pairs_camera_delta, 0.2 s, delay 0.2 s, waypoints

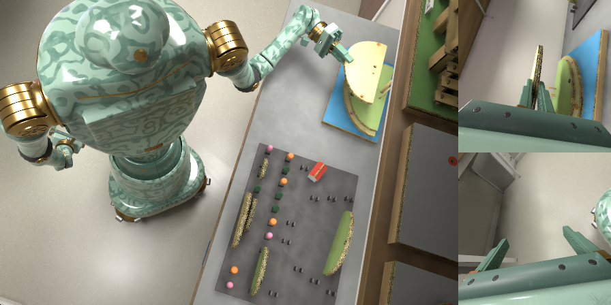R -664 -101 1517, -17 -61 77, 81 36 47, 110. L 388 -299 1182, 62 75 -22, -9 35 93, 11. Base. Camera 1945, 11 -34 -93

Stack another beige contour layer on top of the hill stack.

R: position x=+0 y=+0 z=+0 | L: position x=+47 y=+15 z=+1 rotation rx=+0.3 ry=-0.4 rz=+0.4 grip=-2 | base forward=+0 left=+0 turn_left=-0.1
